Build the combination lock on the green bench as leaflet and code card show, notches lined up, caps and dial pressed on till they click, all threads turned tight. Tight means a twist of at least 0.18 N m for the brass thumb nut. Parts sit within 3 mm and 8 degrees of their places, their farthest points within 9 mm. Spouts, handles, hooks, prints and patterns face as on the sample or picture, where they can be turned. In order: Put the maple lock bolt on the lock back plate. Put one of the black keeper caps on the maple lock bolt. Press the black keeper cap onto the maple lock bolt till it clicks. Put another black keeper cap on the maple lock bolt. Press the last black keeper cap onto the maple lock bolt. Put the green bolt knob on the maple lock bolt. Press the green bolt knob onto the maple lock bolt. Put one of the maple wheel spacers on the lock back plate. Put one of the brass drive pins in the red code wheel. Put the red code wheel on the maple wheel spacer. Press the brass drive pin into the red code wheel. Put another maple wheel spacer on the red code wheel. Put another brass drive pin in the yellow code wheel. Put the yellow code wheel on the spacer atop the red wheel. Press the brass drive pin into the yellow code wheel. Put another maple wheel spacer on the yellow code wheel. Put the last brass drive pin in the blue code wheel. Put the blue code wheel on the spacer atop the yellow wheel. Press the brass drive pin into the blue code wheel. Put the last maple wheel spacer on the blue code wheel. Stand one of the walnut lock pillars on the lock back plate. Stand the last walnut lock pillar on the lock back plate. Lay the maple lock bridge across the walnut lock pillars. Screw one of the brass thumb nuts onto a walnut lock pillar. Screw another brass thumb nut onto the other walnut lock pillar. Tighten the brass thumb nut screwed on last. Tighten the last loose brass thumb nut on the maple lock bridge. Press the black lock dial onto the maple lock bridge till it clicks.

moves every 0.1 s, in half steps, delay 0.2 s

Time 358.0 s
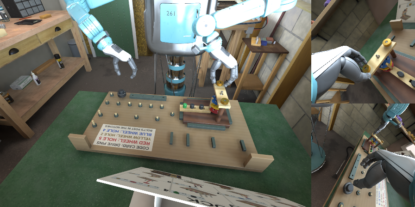C542 R464590405500600500595500469052t515513624i524580625m507580625e405530471 L562587382500600500408500540030t515476624i524431625m507431625e606519409

hold
Lt500496500i500503500m500503500
L500500500500502500500t500495500i500504500m500504500
Lt500495500m500504500
L500500500500502500500t500496500i500504500m500504500
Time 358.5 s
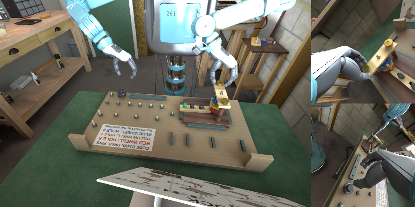C542 R464590405500600500595500469052t515513624i524580625m507580625e405530471 L562587382500600500406500535030t515476624i524431625m507431625e605518409

L500500498500504500500t500498500i499500500m499500500
L500500498500504500500t501489497i499504499m499504499
L500500500500516500500t502481494i498508498m499507497
L502500500500556500500t502478492i499510497m500509496e532480506
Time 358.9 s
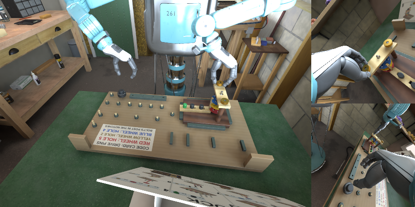C542 R464590405500600500595500469052t515513624i524580625m507580625e405530471 L562587382500600500407500536022t515472625i524435625m507435625e605518409

L502500500500592500500t502478493i499512497m500510496
L504500499500606500500t502476491i498512496m500511496e571466520
L502500500500608500500t502473489i498514495m500512495
L502500500500610500500t502472488i497514495m500512495
